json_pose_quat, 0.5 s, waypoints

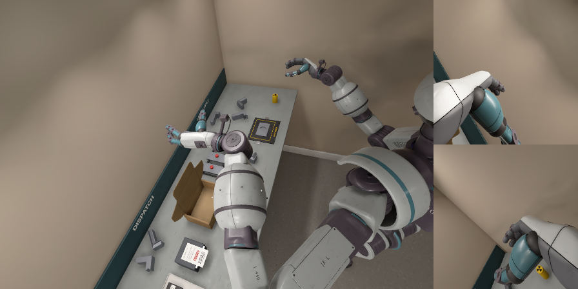R 841 -103 367, 57 78 -26, 81 -59 2, 68, tips 22 12 153, 33 100 155, 9 101 155. L 497 610 621, 99 -5 -15, -4 -99 10, 119, tips 21 14 152, 30 -130 154, 6 -130 154. Base. Camera -138 652 1204, 62 -13 -77, -39 -90 -17
{"right": {"position": [0.841, -0.103, 0.367], "rotation": [0.268, -0.706, -0.367, -0.544], "gripper": 0.068, "thumb": [0.022, 0.012, 0.153], "index": [0.033, 0.100, 0.155], "middle": [0.009, 0.101, 0.155]}, "left": {"position": [0.497, 0.610, 0.621], "rotation": [0.048, 0.757, 0.018, 0.652], "gripper": 0.119, "thumb": [0.021, 0.014, 0.152], "index": [0.030, -0.130, 0.154], "middle": [0.006, -0.130, 0.154]}, "base": [0.000, 0.000, 0.000]}

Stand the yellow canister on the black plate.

{"right": {"position": [0.905, -0.144, 0.181], "rotation": [0.186, -0.809, -0.352, -0.432], "gripper": 0.062, "thumb": [0.022, 0.016, 0.153], "index": [0.033, 0.099, 0.155], "middle": [0.009, 0.100, 0.155]}, "left": {"position": [0.497, 0.611, 0.621]}}
